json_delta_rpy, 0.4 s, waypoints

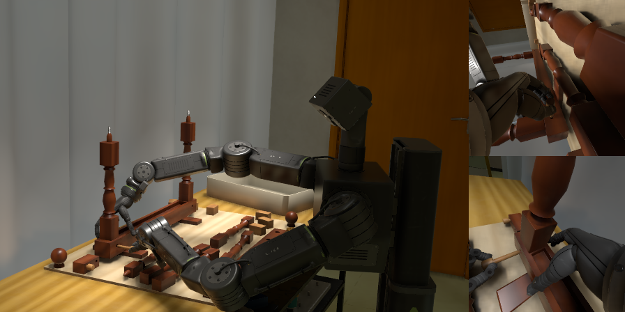R 696 -185 68, -17 32 -93, 96 28 -8, 81, tips 13 -10 103, 20 88 105, 5 90 105, -9 33 56, -18 33 50. L 627 -116 55, 74 -35 -58, 35 93 -12, 10, tips 13 -29 104, 20 -51 105, 5 -51 105, -9 -36 47, -18 -35 43. Base. Camera 261 1556 658, 6 -98 -19, -100 -6 4

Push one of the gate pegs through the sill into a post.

{"right": {"position": {"x": -2.6, "y": 0.0, "z": 0.9}, "thumb": {"thumb_x": 0.0, "thumb_y": -0.1, "thumb_z": 0.2}, "index": {"index_x": 0.1, "index_y": 0.2, "index_z": -0.3}, "middle": {"middle_x": -0.1, "middle_y": -0.7, "middle_z": 0.8}, "ring": {"ring_x": 0.0, "ring_y": -0.1, "ring_z": 0.0}, "little": {"little_x": 0.0, "little_y": 0.3, "little_z": -0.5}}, "left": {"position": {"x": 1.4, "y": -0.5, "z": 0.2}, "rotation": {"roll": -0.1, "pitch": 0.0, "yaw": 0.0}, "grip": 0.00, "thumb": {"thumb_x": 1.7, "thumb_y": -12.1, "thumb_z": -4.0}, "index": {"index_x": -1.4, "index_y": 7.3, "index_z": -2.6}, "middle": {"middle_x": -0.1, "middle_y": 4.1, "middle_z": -2.2}, "ring": {"ring_x": -0.5, "ring_y": 0.6, "ring_z": 0.4}, "little": {"little_x": 0.3, "little_y": 0.0, "little_z": 0.2}}, "base": {"forward": 0.1, "left": 0.1, "turn_left": 0.0}}
